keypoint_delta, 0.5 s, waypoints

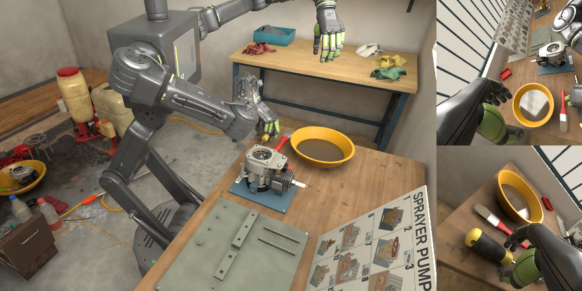R 174 629 910, -4 99 -10, 83 -2 -55, 38, tips 15 20 124, 24 73 125, 6 73 125, -10 40 66, -21 39 60. L 337 322 937, -1 100 0, -9 0 100, 58, tips 15 -10 125, 21 -84 126, 4 -84 126, -13 -84 121, -27 -86 109. Base. Camera 1476, -1 60 80, 100 2 0

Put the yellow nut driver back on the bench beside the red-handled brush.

R500446499t500500500i500500500m500500500r500500500l501500500 L500500500500500505501500496t499501500i500500500m500500500r500500500l500500500 B500500500
